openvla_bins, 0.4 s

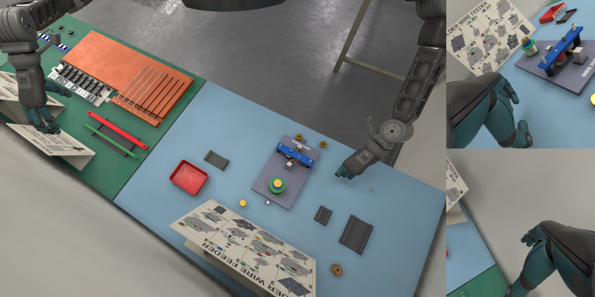R -449 -102 711, 10 40 91, -6 92 -40, 96, tips 15 -12 123, 21 106 124, 4 106 125, -13 107 122. L 444 78 931, 7 42 91, 80 -57 20, 21, tips 17 -22 107, 17 -72 108, 6 -44 74, -10 -40 66. Base. Camera 974, -10 -40 -91

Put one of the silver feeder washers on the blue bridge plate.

128 128 128 128 128 128 255 128 128 128 128 128 128 128 128 128 128 128 128 150 144 147 128 133 140 55 128 128 128 128 128 128 128 128 128 128 128 128 128 128 128
